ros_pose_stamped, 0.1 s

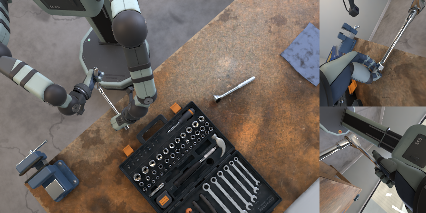R 366 164 95, -27 83 -50, -90 -40 -18, 0, tips 54 81 66, 19 37 49, 4 36 44, -10 35 39. L 531 215 19, 2 6 -100, -49 87 4, 15, tips 13 -24 104, 19 -53 104, 5 -52 105, -9 -49 102. Camera 568 378 984, -11 -1 -99, -6 100 0
right_pose: {position: {x: 0.3659, y: 0.1640, z: 0.0952}, orientation: {x: -0.749, y: 0.432, z: 0.373, w: 0.337}}
right_gripper: {position: 0.0000}
right_thumb: {thumb_x: 0.0539, thumb_y: 0.0807, thumb_z: 0.0661}
right_index: {index_x: 0.0191, index_y: 0.0367, index_z: 0.0493}
right_middle: {middle_x: 0.0043, middle_y: 0.0357, middle_z: 0.0437}
right_ring: {ring_x: -0.0101, ring_y: 0.0345, ring_z: 0.0388}
left_pose: {position: {x: 0.5311, y: 0.2155, z: 0.0190}, orientation: {x: -0.251, y: 0.967, z: 0.024, w: 0.018}}
left_gripper: {position: 0.0154}
left_thumb: {thumb_x: 0.0132, thumb_y: -0.0243, thumb_z: 0.1045}
left_index: {index_x: 0.0194, index_y: -0.0527, index_z: 0.1042}
left_middle: {middle_x: 0.0047, middle_y: -0.0519, middle_z: 0.1049}
left_ring: {ring_x: -0.0092, ring_y: -0.0492, ring_z: 0.1017}

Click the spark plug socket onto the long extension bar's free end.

right_pose: {position: {x: 0.3659, y: 0.1636, z: 0.0961}, orientation: {x: -0.751, y: 0.432, z: 0.370, w: 0.336}}
right_thumb: {thumb_x: 0.0538, thumb_y: 0.0801, thumb_z: 0.0672}
right_index: {index_x: 0.0188, index_y: 0.0380, index_z: 0.0468}
right_middle: {middle_x: 0.0040, middle_y: 0.0385, middle_z: 0.0441}
right_ring: {ring_x: -0.0101, ring_y: 0.0368, ring_z: 0.0394}
left_pose: {position: {x: 0.5285, y: 0.2132, z: 0.0191}, orientation: {x: -0.251, y: 0.967, z: 0.024, w: 0.019}}
left_gripper: {position: 0.0005}
left_thumb: {thumb_x: 0.0148, thumb_y: -0.0563, thumb_z: 0.0902}
left_index: {index_x: 0.0173, index_y: -0.0353, index_z: 0.0967}
left_middle: {middle_x: 0.0046, middle_y: -0.0445, middle_z: 0.1018}
left_ring: {ring_x: -0.0089, ring_y: -0.0454, ring_z: 0.1003}
